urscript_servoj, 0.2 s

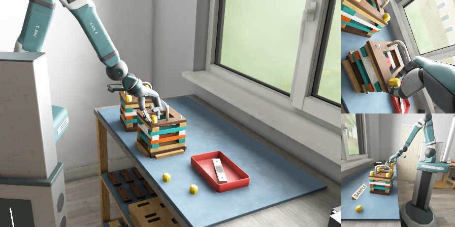R joints 68 11 142 -17 -31, 214 -402 176, -22 -28 -93, 71 -70 4, 14, tips 15 25 124, 15 66 125, 7 44 74. Torso joints 663. Base. Camera -1036 -507 714, 92 3 -38, 4 -100 3
servoj([1.1954, 0.1976, 2.4782, -0.2981, -0.5379])
rq_move(217)
set_thumb([0.015, 0.025, 0.124])
set_index([0.015, 0.066, 0.125])
set_middle([0.007, 0.044, 0.074])
set_torso([0.663])
set_base([0.000, 0.000, 0.0000])

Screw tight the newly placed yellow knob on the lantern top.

servoj([1.2352, 0.1977, 2.4354, -0.1892, -0.1165])
rq_move(255)
set_thumb([0.017, 0.046, 0.118])
set_index([0.018, 0.047, 0.118])
set_middle([0.007, 0.044, 0.071])
set_base([0.000, 0.000, -0.0002])
